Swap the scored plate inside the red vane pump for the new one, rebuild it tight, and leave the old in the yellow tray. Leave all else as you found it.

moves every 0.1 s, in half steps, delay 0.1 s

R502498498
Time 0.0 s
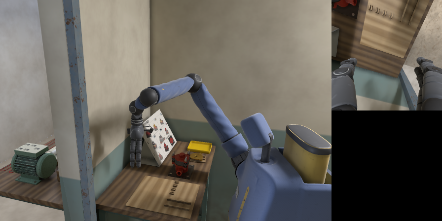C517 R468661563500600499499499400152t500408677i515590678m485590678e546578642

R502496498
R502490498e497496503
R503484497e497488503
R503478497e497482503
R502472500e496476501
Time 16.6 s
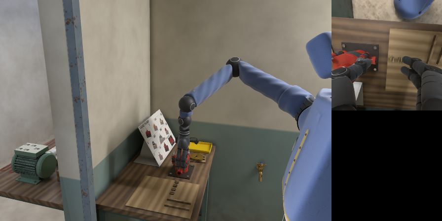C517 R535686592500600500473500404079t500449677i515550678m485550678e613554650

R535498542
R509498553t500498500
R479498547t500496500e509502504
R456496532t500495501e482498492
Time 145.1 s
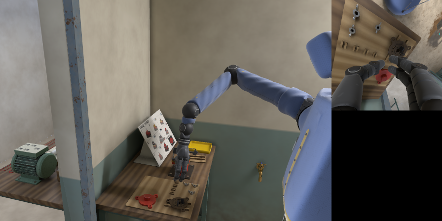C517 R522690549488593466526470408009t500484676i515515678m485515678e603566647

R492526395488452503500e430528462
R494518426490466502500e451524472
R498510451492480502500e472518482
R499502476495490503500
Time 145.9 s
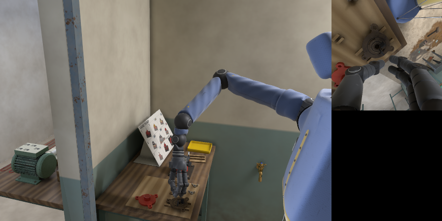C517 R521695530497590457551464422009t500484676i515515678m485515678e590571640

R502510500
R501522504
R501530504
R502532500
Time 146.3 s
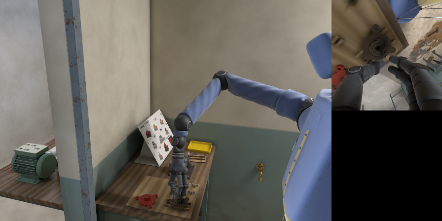C517 R521700531497590457551464422009t500484676i515515678m485515678e590574640

R502526498
R502520498
hold
R502500498
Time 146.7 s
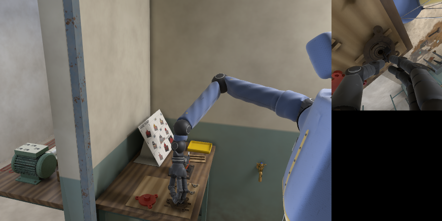C517 R521705531497590457551464422009t500484676i515515678m485515678e589577640

hold
hold
Rt500505500i500496500m500495500
hold
Rt500505500i500495500m500495500
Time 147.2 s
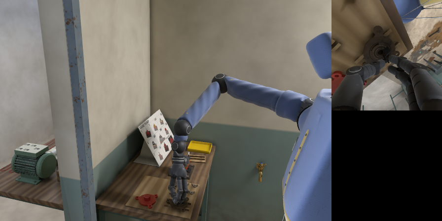C517 R521705531497590457551464422002t500487676i515513678m485511678e589577640

Rt500505500i500495500m500495500
Ri500495500
Rt500502499i500499499m500498499
Rt500503498i500498498m500498498
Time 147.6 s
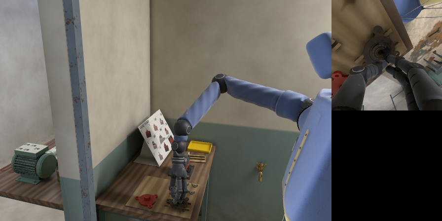C517 R521705531497590457551464422000t500491677i515509678m485507678e589577640

hold
Rt500503499i500496499m500498499
R502494498m500498500e500492500
R502484498
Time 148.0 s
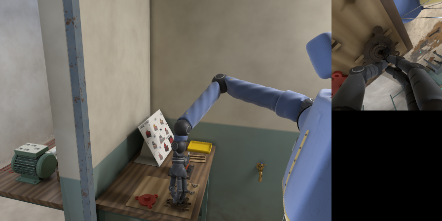C517 R521704531497590457551464422000t500491676i515509678m485506677e589576639

R502470498
R502460498
R502460498
R502468498
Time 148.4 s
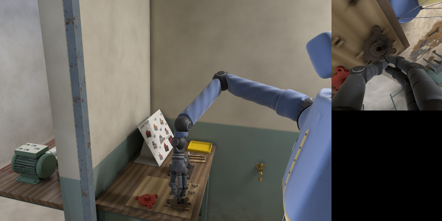C517 R521697532497590457551464422000t500491676i515509678m485506677e591572640

R501478496
hold
hold
hold
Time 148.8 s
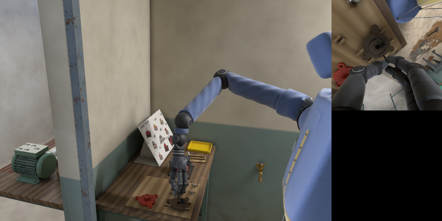C517 R521695531497590457551464422000t500491676i515509678m485506677e591571640

hold
R503492512
R504486528
R505480552e535484521
R508474576e554478531
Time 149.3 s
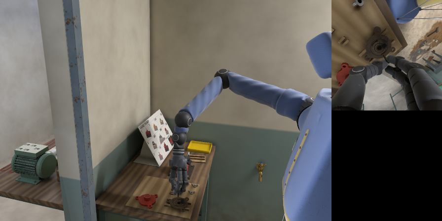C517 R521693536497590457551464422000t500491676i515509678m485506677e596569643

R509466598500498498500e565478537
R512464614502498498500e571480538
R511460618e573478536
R511462618e570478530
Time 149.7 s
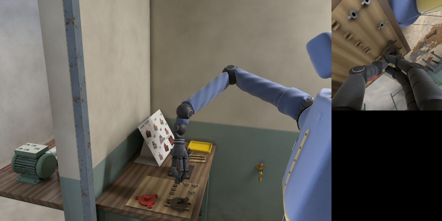C517 R523686559498590457552464422000t500491676i515509678m485506677e612563652

R511462618e565478525
R509462619e558484520
R509466619e553484517
R511474618e549502518
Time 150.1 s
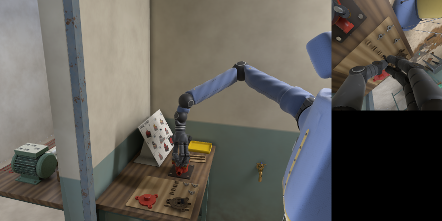C517 R526679586497590456552464422000t500491676i515509678m485506677e627559657

R511484620502498498500e539520518
R511494618e527514513
R507506592
R505516562
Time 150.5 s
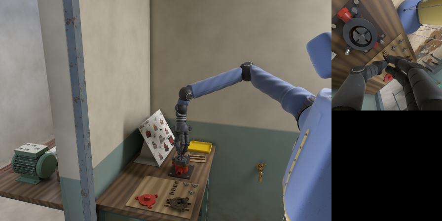C517 R528676613498590456552463423000t500491676i515509678m485506677e635562660

R503524532
R502524510
R502512500e497520503
R502502498
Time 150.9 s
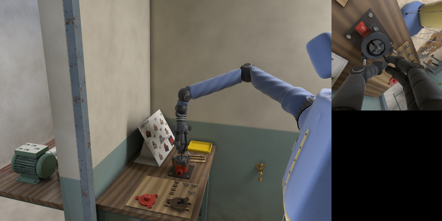C517 R529682619499590457552463423000t500491676i515509678m485506677e635565661

hold
hold
R500508498
R500522500500498502500
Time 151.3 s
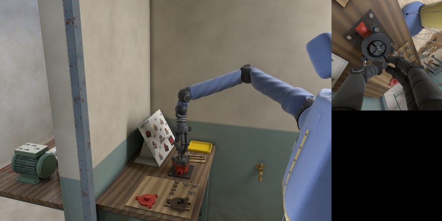C517 R529682619499590457552464423000t500491676i515509678m485506677e634566661

R502526500
R502524500
R502518498
R502512498
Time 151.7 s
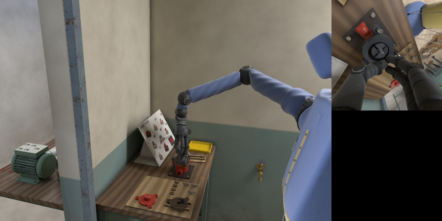C517 R529688620499590457553464423000t500491676i515509678m485506677e633569661

R502504498
hold
hold
Rt500502500i500498500m500499500
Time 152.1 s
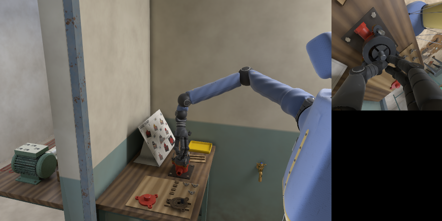C517 R529690620498590457553464423000t500491676i515509678m485506677e633569661

Rt500499500i500499500m500499500
Rt500498500i500501500m500502500
Rt500497500i500503500m500503500
Rt500496500i500505500m500505500
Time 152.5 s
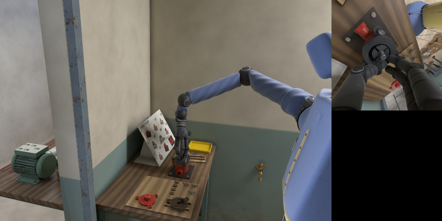C517 R529690620498590457553464423000t500489677i515510678m485507677e633569661

Rt500495500i500506500m500507500
Ri500503500
Rm500504501
Rt500499500
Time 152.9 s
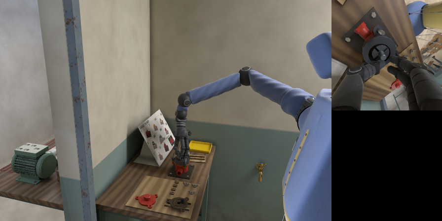C517 R529690620498590457553464423007t500484677i515515678m485513678e633569661

hold
Rm500501500
hold
R502496498
hold
R502486498
R501472496
R502458489502496500500
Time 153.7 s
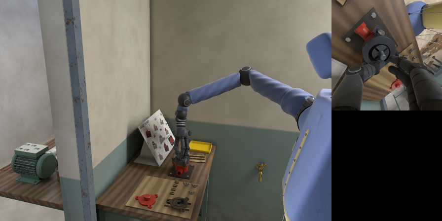C517 R529688620498590457553464423008t500484677i515515678m485515678e634568661

R501446475504490501500e490468492
R500452443507474503500e468460482
R499474400511452504500e430462468
R497496372513438503500e398464452
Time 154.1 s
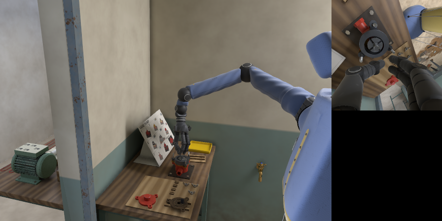C517 R529679611503592461565468431008t500484677i515515678m485515678e627560657

R496506366513436501500e387462442
R499514369510436500500e383468433
R501520371506436499500e379476423
R502524373503436497500e379506423
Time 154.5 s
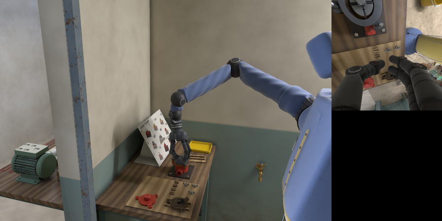C517 R528682583518595474591474468008t500484677i515515678m485515678e601552642

R500528375501438494500e382536425
R499530380498440492500e384538416
R497530382496442493500e389520403
R500528384496444491500e393510390
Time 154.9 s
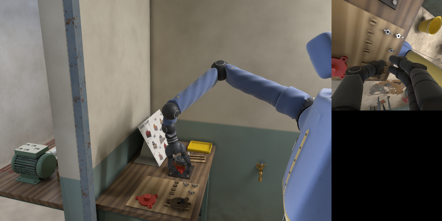C517 R528688556532594486595470513008t500484677i515515678m485515678e576557623

R502524393496450489500e405508389
R499520410494458491500
R501514436494470493500
R500508463497482497500
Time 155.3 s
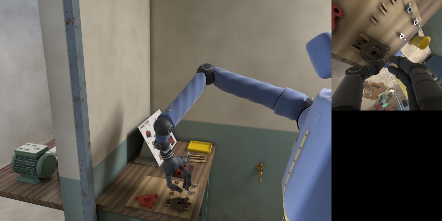C517 R528694535542591496581465547008t500484677i515515678m485515678e559558602

hold
R503498495
hold
hold
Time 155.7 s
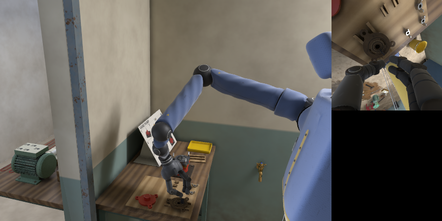C517 R528695532543590498578464551008t500484677i515515678m485515678e557559600

R500512498
R498526500
R498534500
R498532498500500500500
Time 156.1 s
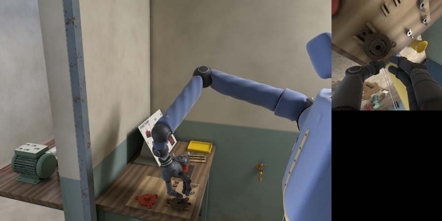C517 R528699532543590498578464551008t500484677i515515678m485515678e556562600

R500526498
R503520497
R503510497
hold
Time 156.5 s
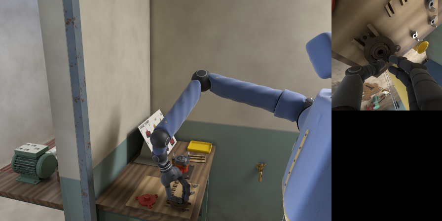C517 R528705532543590497578464551008t500484677i515515678m485515678e555566599

hold
R500478498
R500458498
R502450498
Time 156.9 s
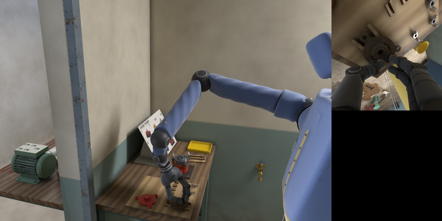C517 R527702532543590497578464551008t500484677i515515678m485515678e556563600

R503456497
R502474498
hold
hold
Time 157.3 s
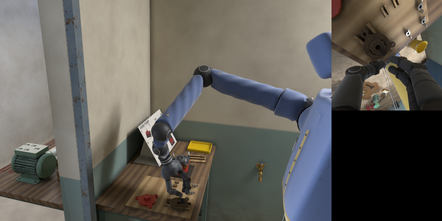C517 R527695532543590497578464551008t500484677i515515678m485515678e557559601

hold
R502510498500498500500e494502491
R500524498e489514488
R500532498
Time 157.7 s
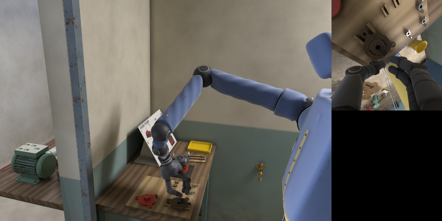C517 R527697532543590498578464552008t500484677i515515678m485515678e556560599

R500534498
R502528498
R503520497
R502510498
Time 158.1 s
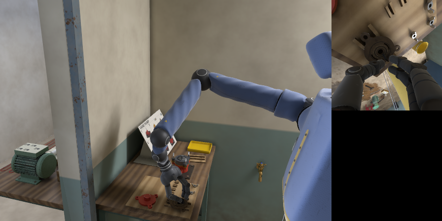C517 R527704532543590498578464552008t500484677i515515678m485515678e555565599

hold
hold
R502478498
R502458498
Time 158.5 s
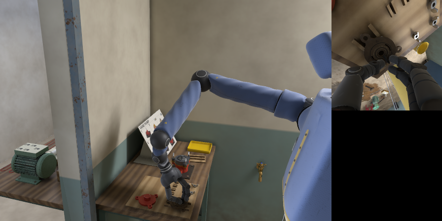C517 R527705532543590498578464552008t500484677i515515678m485515678e555565599

R502450498
R503456495
R502472498
hold
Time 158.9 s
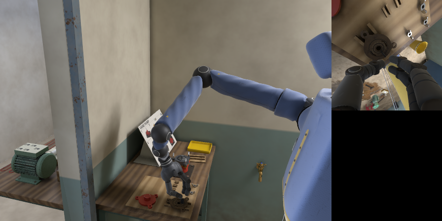C517 R527695532543590498578465552008t500484677i515515678m485515678e557559600

hold
hold
R500512498
R502524498
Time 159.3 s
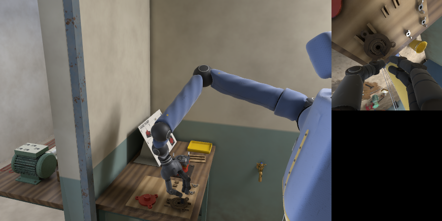C517 R527695532543590498578464552008t500484677i515515678m485515678e557560600

R502532498
R500532498
R502528498
R502520498
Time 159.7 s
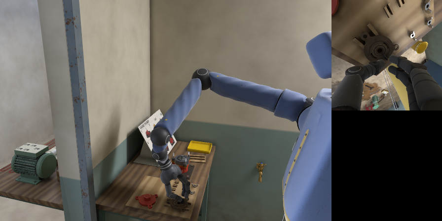C517 R527703533543590498578464552008t500484677i515515678m485515678e555565599

R501510496
Re496498493
hold
hold
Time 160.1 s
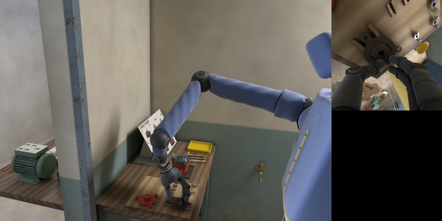C517 R527705532543590498578464552008t500484677i515515678m485515678e555565598

R502478500
R502458500
R502452498
R502456498
